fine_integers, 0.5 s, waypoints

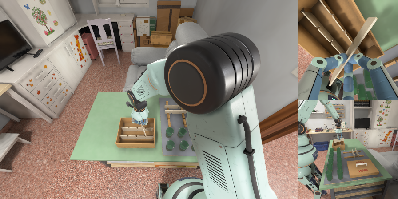R 371 282 950, -1 0 -100, 44 -90 -1, 0, tips 0 -10 146, 5 4 146, -6 4 145. Base. Camera 45 214 1567, 64 4 -77, 6 -100 0
37058,28234,95035,-30577,-7012,102,0,0,-966,14609,529,393,14566,-579,408,14508,0,0,0

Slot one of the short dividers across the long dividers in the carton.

35046,35849,94495,-31373,-819,89,391,0,522,13741,-1139,-686,13308,1082,-647,13351,-12,-22,0
